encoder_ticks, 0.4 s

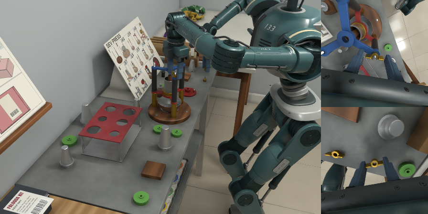R joints 72 100 -102 132 72 -66 25, 250 -396 32, 0 0 -100, 19 -98 0, 39. L joints 100 22 -90 91 100 -93 -81, 464 53 226, 0 0 -100, -49 87 0, 50. Torso joints 385. Base. Camera 598 1271 828, -5 -85 -53, -100 6 1
2870,3184,887,3545,2863,1295,2327,39,3188,2298,1023,3083,3182,985,1125,50,385,0,0,2048

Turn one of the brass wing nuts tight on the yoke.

2914,3217,983,3588,2954,1185,2313,31,3212,2294,1034,3069,3205,963,1117,50,385,0,0,2048
